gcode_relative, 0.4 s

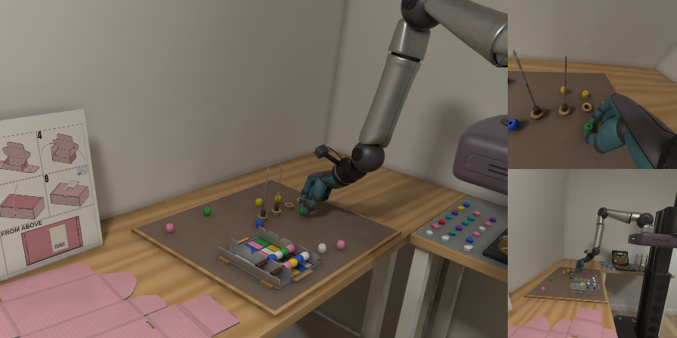R 564 -38 33, 19 32 -93, 86 -50 0, 4, tips 15 33 124, 16 60 125, 7 44 65, -10 41 58, -22 41 52. Base. Camera -160 971 593, 63 -69 -35, -71 -69 9

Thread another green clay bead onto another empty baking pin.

G91 G1 X6.3 Y5.7 Z70.2 A0.0 B0.0 C5.2 S0.0
M100 (middle) 0.1 1.0 -0.6
M100 (ring) -0.4 0.5 -1.2
